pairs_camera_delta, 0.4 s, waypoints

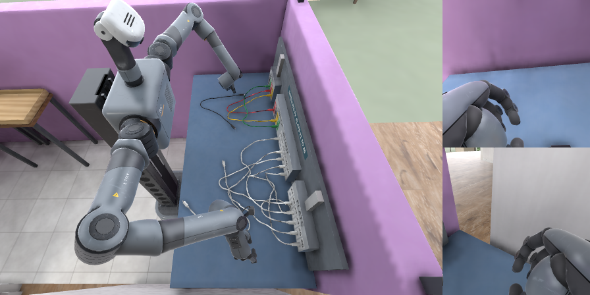R 113 372 756, 44 38 81, 10 88 -47, 6, tips 17 31 108, 25 62 109, 6 44 75, -13 40 66. L 78 -385 1339, 43 38 82, 41 73 -55, 8, tips 17 -28 108, 25 -62 109, 6 -44 75, -13 -41 67. Base. Camera 984, -4 -53 -85

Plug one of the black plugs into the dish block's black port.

R: position x=+0 y=+0 z=+0 grip=-1 thumb thumb_x=+0 thumb_y=+0 thumb_z=+0 index index_x=+0 index_y=+0 index_z=+0 middle middle_x=+0 middle_y=-1 middle_z=-1 ring ring_x=+0 ring_y=+0 ring_z=+0 | L: position x=+11 y=+5 z=+10 rotation rx=+0.0 ry=+0.5 rz=+0.6 grip=-4 thumb thumb_x=+1 thumb_y=-2 thumb_z=-1 index index_x=+0 index_y=+2 index_z=-1 middle middle_x=+0 middle_y=+1 middle_z=+0 ring ring_x=+0 ring_y=+1 ring_z=+0 | base forward=+0 left=+0 turn_left=+0.0
